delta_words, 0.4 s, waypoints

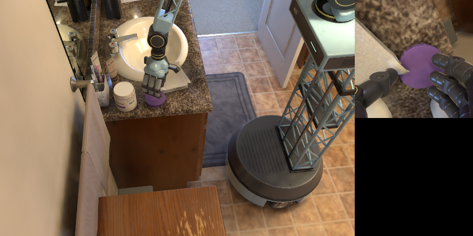R -98 1117 992, -6 99 -12, -43 -13 -89, 50, tips 0 -38 176, 30 36 178, 0 36 178, -30 36 178. Camera 1177, -1 81 59, 100 1 0

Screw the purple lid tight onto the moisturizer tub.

R down 31 away 1 tipleft 1 open 1t500500500i500500500m500500500r500500500
